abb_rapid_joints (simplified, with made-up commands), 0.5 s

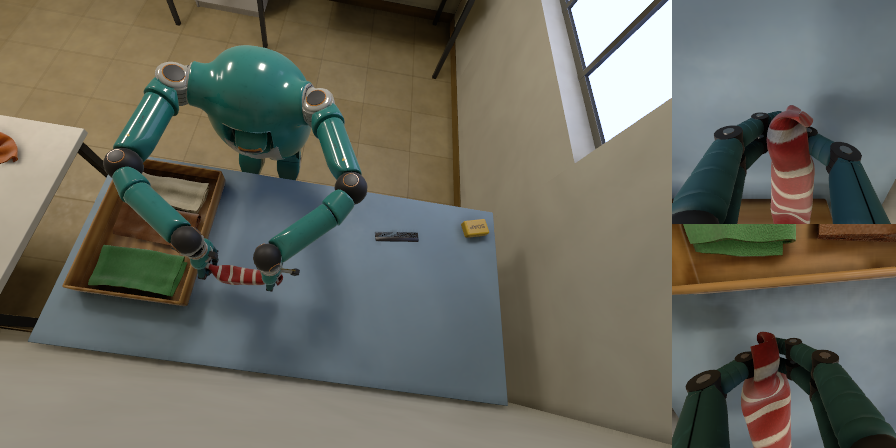R joints 110 35 -73 68 91 -91 -122, 585 -35 100, 0 0 -100, -100 3 0, 0, tips 0 -25 143, 12 -9 142, -12 -9 142. L joints 110 54 -82 76 -82 85 43, 601 174 100, 1 -1 -100, 100 -5 1, 0, tips 0 11 145, 12 -6 146, -12 -6 146. Torso joints 414. Base. Camera 802 302 1117, -38 4 -92, -13 99 10
T_ROB_R: MoveAbsJ [109.9,35.0,-73.1,68.3,91.2,-91.2,-121.6], v10, fine, tool0;
T_ROB_R: g_MoveTo 0.0;
T_ROB_R: Set_thumb [0.0,-25.4,143.3];
T_ROB_R: Set_index [11.5,-9.2,141.6];
T_ROB_R: Set_middle [-11.5,-9.4,141.9];
T_ROB_L: MoveAbsJ [110.3,53.9,-82.0,75.6,-81.7,84.8,42.8], v10, fine, tool0;
T_ROB_L: g_MoveTo 0.1;
T_ROB_L: Set_thumb [0.0,10.8,144.5];
T_ROB_L: Set_index [11.5,-6.3,145.9];
T_ROB_L: Set_middle [-11.5,-6.5,146.2];
Set_torso [413.6];
Set_base [0.0,0.0,0.0];

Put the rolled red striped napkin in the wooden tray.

T_ROB_R: MoveAbsJ [111.5,41.7,-70.4,77.0,93.9,-95.3,-118.5], v150, fine, tool0;
T_ROB_R: Set_thumb [0.0,-20.2,142.0];
T_ROB_R: Set_index [11.5,-11.9,140.1];
T_ROB_R: Set_middle [-11.5,-11.7,140.1];
T_ROB_L: MoveAbsJ [114.3,54.4,-80.4,80.5,-79.5,88.6,48.3], v150, fine, tool0;
T_ROB_L: g_MoveTo 0.0;
T_ROB_L: Set_thumb [0.0,-3.6,137.7];
T_ROB_L: Set_index [11.5,4.8,140.7];
T_ROB_L: Set_middle [-11.5,5.3,140.9];
